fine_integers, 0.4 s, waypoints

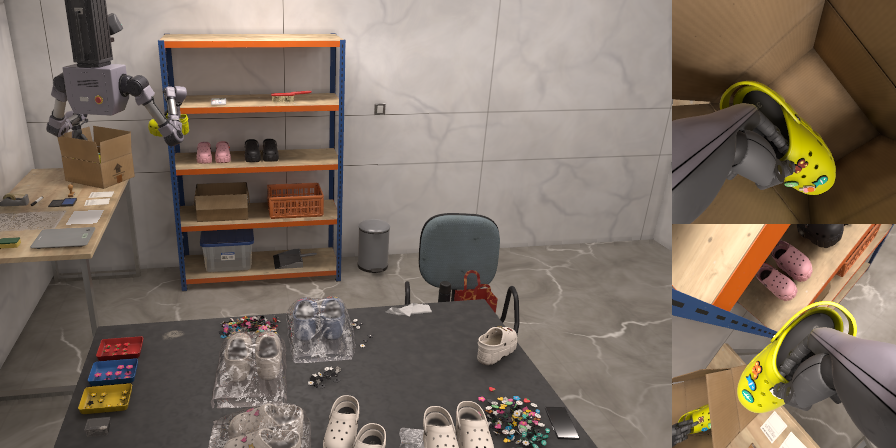R 415 -190 597, -5 88 -48, 54 -38 -75, 0, tips 15 39 124, 21 55 125, 5 53 125, -12 43 55, -28 40 51. L 422 386 352, -22 -74 -63, -16 -61 77, 0, tips 15 -37 123, 21 -52 124, 5 -52 125, -12 -43 55, -28 -41 51. Base. Camera -3137 -1917 1478, 91 16 -39, 18 -98 1
41514,-19046,59687,-19887,-6183,-2971,0,1500,3903,12353,2111,5478,12507,500,5261,12512,-1177,4273,5548,-2779,4039,5116,42225,38621,35191,22428,-3003,-1677,1,1527,-3702,12327,2084,-5172,12442,500,-5235,12545,-1181,-4321,5545,-2782,-4054,5112,0,0,0

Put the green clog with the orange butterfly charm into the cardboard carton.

41538,-19045,59753,-19883,-6199,-2993,0,1567,6075,11424,1912,3489,11512,500,4104,11866,-1166,4277,5541,-2742,3970,5096,42267,38582,28786,22570,-2928,-1823,0,1794,-5909,11423,1985,-3438,11579,500,-4065,11887,-1180,-4324,5538,-2763,-4064,5113,1,-3,0
